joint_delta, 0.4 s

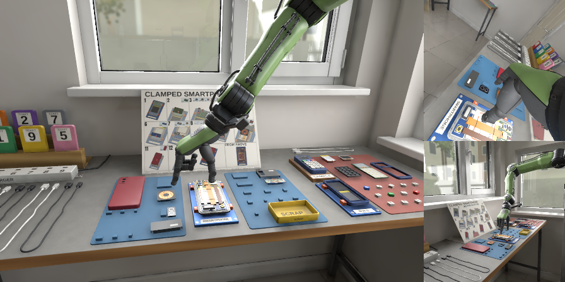R joints -53 83 104 -16 85, 334 -454 89, 0 0 -100, 100 -4 0, 54, tips 15 -1 124, 15 93 127, 6 43 74, -10 40 66. Torso joints 774. Base. Camera 383 94 375, -16 -93 -32, -99 17 2

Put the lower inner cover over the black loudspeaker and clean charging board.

R499634578446601499t500503501i500506499m500500500r500499501 B500500500
